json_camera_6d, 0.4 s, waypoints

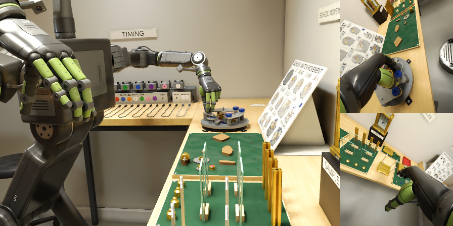R -174 -6 483, 5 98 22, 93 3 -36, 96, tips 15 -12 123, 21 106 124, 4 106 125, -13 107 122, -28 104 102. L 159 -19 1341, 5 98 21, -30 -18 94, 17, tips 15 -31 124, 23 -63 125, 7 -62 125, -10 -43 56, -22 -42 51. Base. Camera 344, -5 -98 -21
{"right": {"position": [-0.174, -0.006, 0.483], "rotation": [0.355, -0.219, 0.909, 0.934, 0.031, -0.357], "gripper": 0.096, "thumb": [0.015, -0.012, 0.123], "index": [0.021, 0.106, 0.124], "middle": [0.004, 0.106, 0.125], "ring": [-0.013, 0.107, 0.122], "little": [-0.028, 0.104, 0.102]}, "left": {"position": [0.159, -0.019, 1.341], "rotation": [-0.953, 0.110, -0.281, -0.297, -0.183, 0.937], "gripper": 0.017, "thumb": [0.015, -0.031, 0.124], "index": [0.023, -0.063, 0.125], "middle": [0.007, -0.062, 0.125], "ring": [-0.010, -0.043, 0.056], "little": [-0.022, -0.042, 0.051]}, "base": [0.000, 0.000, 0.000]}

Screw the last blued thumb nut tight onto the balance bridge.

{"right": {"position": [-0.173, -0.005, 0.483], "rotation": [0.355, -0.219, 0.909, 0.934, 0.031, -0.357], "gripper": 0.096, "thumb": [0.015, -0.012, 0.123], "index": [0.021, 0.106, 0.124], "middle": [0.004, 0.106, 0.125], "ring": [-0.013, 0.107, 0.122], "little": [-0.028, 0.104, 0.102]}, "left": {"position": [0.159, -0.018, 1.340], "rotation": [-0.891, -0.049, 0.451, 0.451, -0.210, 0.868], "gripper": 0.002, "thumb": [0.016, -0.040, 0.122], "index": [0.023, -0.059, 0.124], "middle": [0.006, -0.058, 0.124], "ring": [-0.010, -0.043, 0.056], "little": [-0.021, -0.041, 0.051]}, "base": [0.000, 0.000, 0.000]}
